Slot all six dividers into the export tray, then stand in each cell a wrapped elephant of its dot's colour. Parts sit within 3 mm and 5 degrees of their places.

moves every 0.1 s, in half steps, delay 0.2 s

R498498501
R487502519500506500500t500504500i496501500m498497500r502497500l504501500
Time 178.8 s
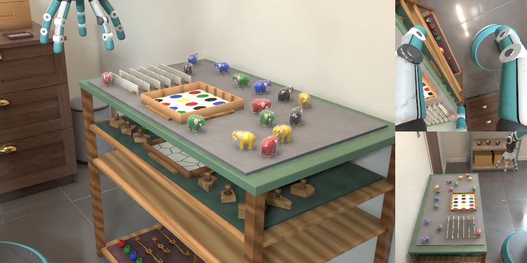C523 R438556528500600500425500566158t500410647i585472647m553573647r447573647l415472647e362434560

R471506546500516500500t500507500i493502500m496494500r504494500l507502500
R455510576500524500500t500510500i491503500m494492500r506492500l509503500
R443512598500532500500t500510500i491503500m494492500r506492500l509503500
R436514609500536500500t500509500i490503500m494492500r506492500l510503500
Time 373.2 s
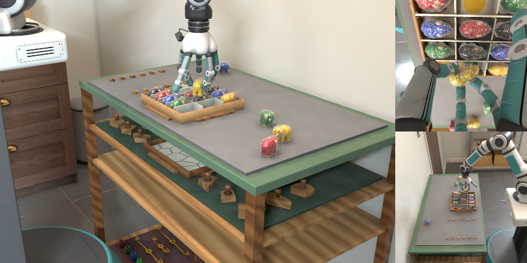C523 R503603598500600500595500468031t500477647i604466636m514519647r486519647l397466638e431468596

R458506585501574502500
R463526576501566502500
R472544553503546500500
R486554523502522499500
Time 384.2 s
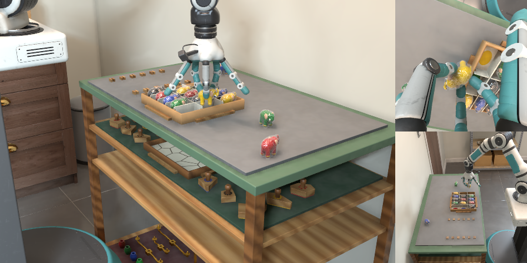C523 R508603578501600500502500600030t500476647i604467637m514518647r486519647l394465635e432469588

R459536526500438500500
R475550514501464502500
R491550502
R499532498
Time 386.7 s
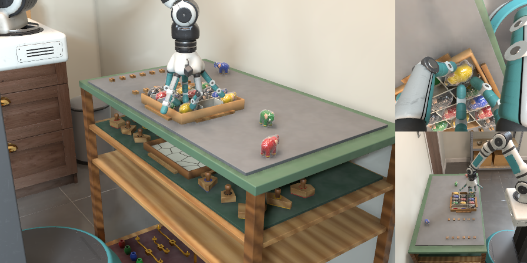C523 R494614586500600500435500576035t500474647i608466634m515520647r485521647l393465634e433470591

R497486500r500499500
hold
hold
R524486494500522500500t500499500m501501500r499501500
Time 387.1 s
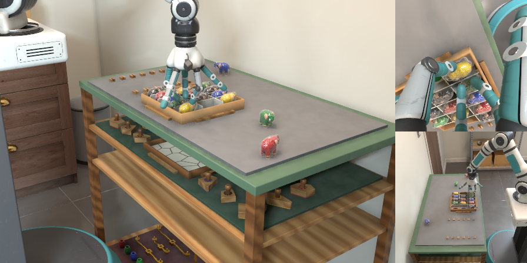C523 R494610586500600500435500576035t500474647i608465634m515520647r485521647l388464630e431468591

R555476489500550500500t500497500m502503500r498503500l499499498
R577482485500572500500
R592494480500588500500l498499498
R599498479500594500500l496499496
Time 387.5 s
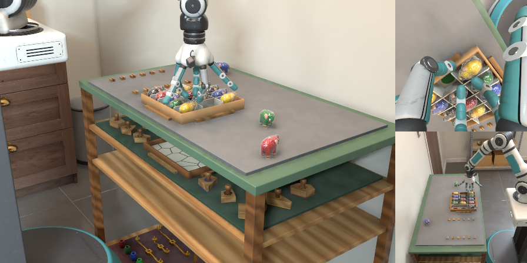C523 R502607585500600500456500590039t500472647i608465634m516522647r484522647l389464631e432469591

R600498481499596498500l496499496
R598498481499596498500
R598498481500596497500
R599498479500596497500l497499497
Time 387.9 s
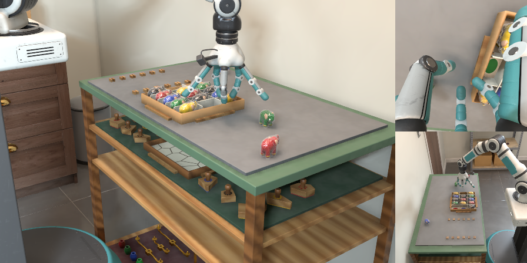C523 R521607581499600500516500599041t500471647i608465634m517523647r483523647l389464631e443480589

R595500481502592499500
R576512484502572499500
R552522489499550498500
R526514496499526498500
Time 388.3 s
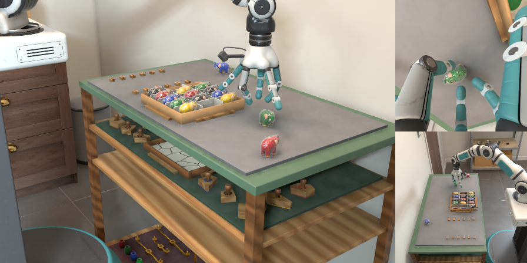C523 R545608576499600501582500558041t500471647i608465634m517523647r483523647l389464631e454496587

R506502500500508497500
hold
hold
R496516498
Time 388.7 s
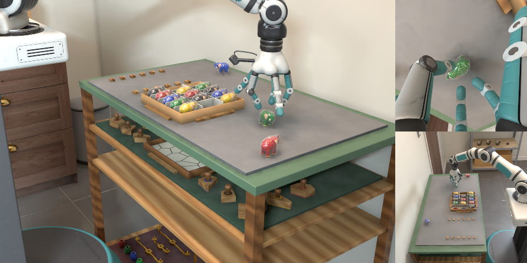C523 R550611575500600500590500543041t500471647i608465634m517523647r483523647l388464630e458506586

R495532497
R496532498
R497520500
hold
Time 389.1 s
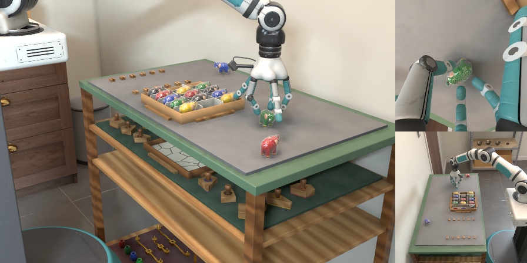C523 R550616575500600500590500543041t500471647i608465634m517523647r483523647l388464630e459507586

R496502501
R498498501
hold
Rt500503500i505498495m499498500r502498500l499500499
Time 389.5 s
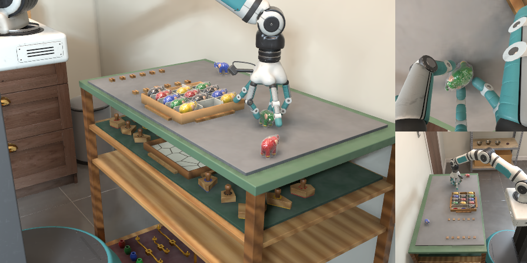C523 R550618575500600500590500543041t500471647i608465634m517523647r483523647l388464630e460509585

Rt500506500m497495500r504495500
R497496500m495493500
Rt500506500m497496500r504495500
Rt500502499m496495499r501498499
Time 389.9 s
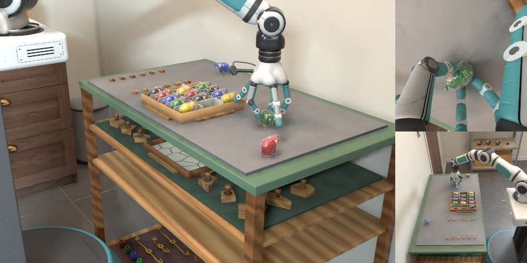C523 R550618575500600500590500543035t500475647i609465633m515521647r485521647l389464631e460509585

Rt500504498i503499497m498498498r502497498l499499498
Ri501500499l501500500
Ri500499500m500498499l501500501
Ri499500500m500498499
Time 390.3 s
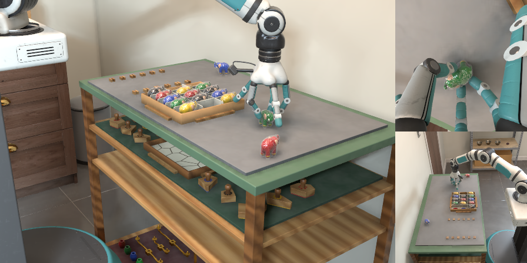C523 R550618575500600500590500543030t500476647i609465633m513519647r486519647l391464632e460509585

hold
Rr501497499l500500499
R497492500i497501503l501500500
R497486500
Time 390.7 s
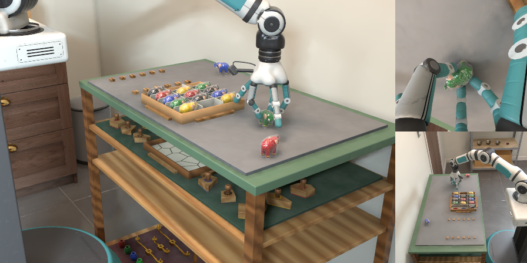C523 R550618575500600500590500543030t500476647i607465634m514519647r487519647l392465633e460509585

R497472500l503501503
R497460503i501500499
R498450501
R497450500r500497499l499500499
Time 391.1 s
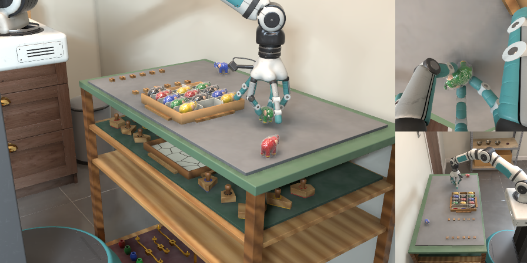C523 R550615575500600500590500543030t500476647i605466636m514519647r487519647l393465634e459507585

R497456500
R497468500
R498482501
hold
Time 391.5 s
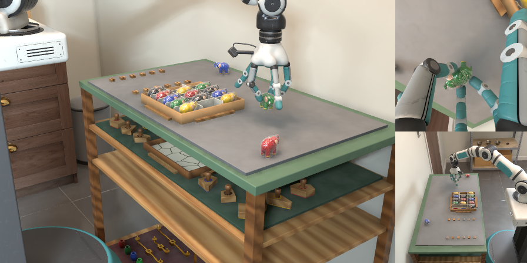C523 R550606575500600500590500543030t500476647i604466637m514519646r486519647l396466637e457502586

hold
hold
R477496510500474500500
R455496524500446500500
R438494533499426498500
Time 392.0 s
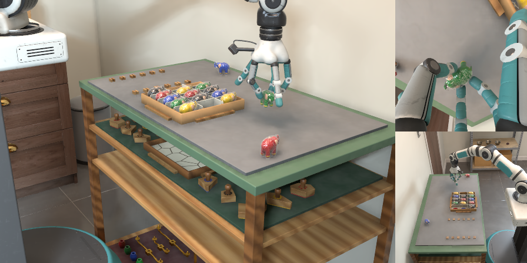C523 R550604575500600500590500543030t500476647i604466637m514519646r486519647l396466637e456501586

R431494537499414498500m501497499r501498499l496499497
R428496536500410500500
R430496538498408501500
R430496538498408501500
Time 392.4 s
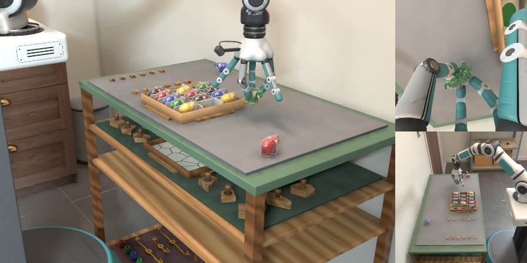C523 R540603580501600500563500577030t500476647i604466637m513519646r486519647l396466637e450489589

R428496539501408502500
R427496538501408502500
R430500535500412500500
R440518532500424500500
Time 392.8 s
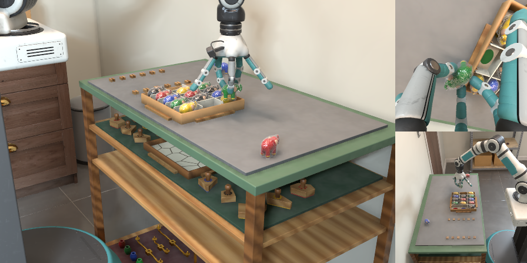C523 R525603589500600500498500600030t500476647i604466637m514518646r487519647l393465634e442478593

R455536524500440500500
R474548512500466500500
R491550502t500505498m499498500r500497500
R499532498
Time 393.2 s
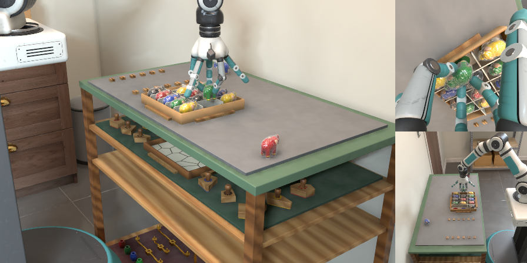C523 R510607597501600500437500578031t500476647i604466637m515518646r487519647l393465634e437473596

hold
hold
hold
Rt500504498m499498499
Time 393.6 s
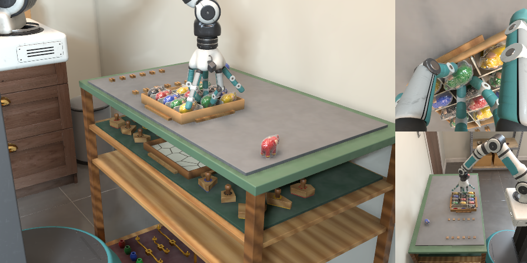C523 R509614597500600500433500575030t500477647i604466637m514518647r487519647l393465634e440476596

Rt500501499i501500499m500499499r500499499
Rt500499500i501500500m501500500r500501500
Rm501501500
Rt500499500r499501500
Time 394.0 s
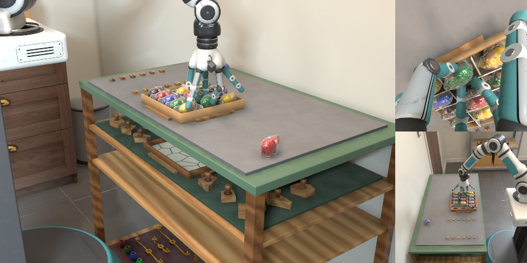C523 R509614597500600500434500575031t500476647i603467638m514519647r486519647l393465634e440476596

Ri501500500m501501500r499501500
Rt500498500i499500501m501502500r498502500
Rt500499500i504498497l497499498
Ri506498495m500501500l496499496
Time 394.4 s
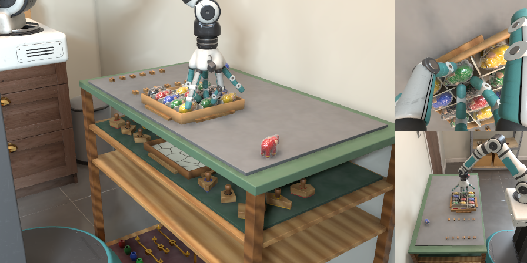C523 R509614597500600500434500575033t500475647i605466637m515519647r486520647l393465634e440476596

Ri505498496r500500499
R499496498i504499496l496499496
R499486498i504499496l497499498
R498474501l495498495
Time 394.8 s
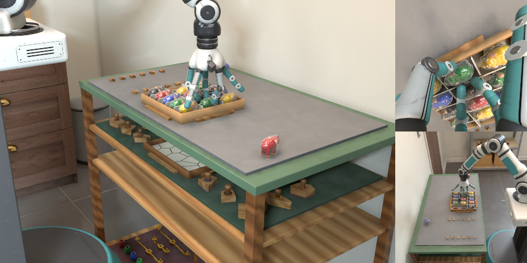C523 R509614597500600500434500575036t500474647i609465633m516521647r485521647l392465634e440476596

R497476500l496499496
Rl497499497
hold
Rt500501499
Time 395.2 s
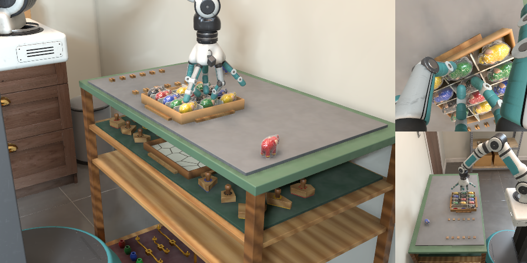C523 R509610597501600500434500575036t500474647i612464630m516521647r485521646l388464630e438474596

Rt500502499m499498499r500499500
R500502503500512500500l501500501
R501506504500528500500i499500501l502500502
R501514504500528500500i501500500r501499500l500499500
R500518503500520500500i499500501l501500501
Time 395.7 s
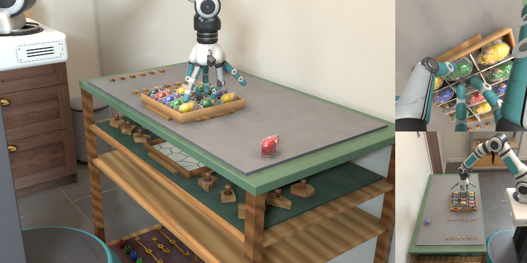C523 R509611597500600500436500577034t500475646i612464629m515520646r485521646l387464629e438474596

R498514501500510500500
Rm499500500
hold
hold
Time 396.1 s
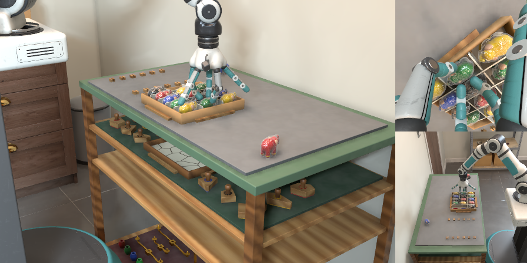C523 R510614598500600500449500586032t500476646i610464632m515519646r486520646l388463630e440477597

Rt500502500i504499496m499499500r501498500l499500499
Rt500504500m498497500r503496500
hold
Rt500504500m498497500r503496500
Rt500504500m498496500r500499500
